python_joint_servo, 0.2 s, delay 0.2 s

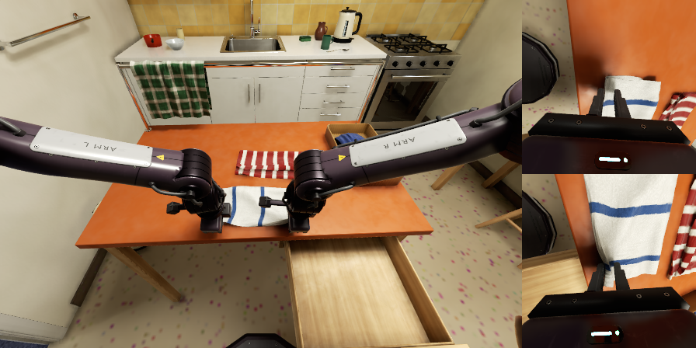R joints 112 24 -126 115 -57 -12 87, 470 -96 870, 33 0 -94, 94 0 33, 18. L joints 110 31 -125 117 -58 -14 81, 470 126 869, 32 1 -95, 95 0 32, 18. Torso joints 699. Base. Head 0 46. Camera 137 0 1411, 69 0 -72, 0 -100 0
right.servo_j([1.952, 0.424, -2.207, 2.011, -0.986, -0.214, 1.510])
right.gripper.move(0.018)
left.servo_j([1.923, 0.549, -2.187, 2.039, -1.016, -0.244, 1.418])
left.gripper.move(0.018)
torso.move(0.699)
base.move(0.000, 0.000, 0.000)
head.move(0.000, 0.800)

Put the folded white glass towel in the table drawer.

right.servo_j([1.977, 0.438, -2.172, 1.994, -1.027, -0.083, 1.490])
right.gripper.move(0.026)
left.servo_j([1.952, 0.556, -2.151, 2.022, -1.067, -0.110, 1.406])
left.gripper.move(0.026)
